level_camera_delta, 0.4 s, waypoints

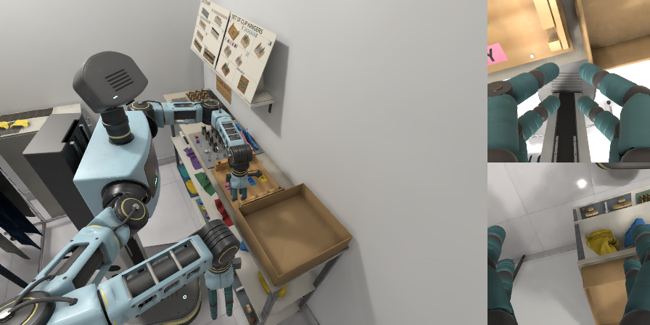R -20 659 243, 0 100 0, -20 0 98, 112, tips 19 -66 131, 19 66 131, -19 66 131, -19 -66 131. L 27 751 626, 0 100 0, 20 0 -98, 17, tips 19 16 131, 19 -16 131, -19 -17 131, -19 17 131. Base. Camera 874, 5 67 74, 100 -7 0

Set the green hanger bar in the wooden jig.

R500500500 L534499596512460490499t500500501i500500501m500500501r500500501 B500500500
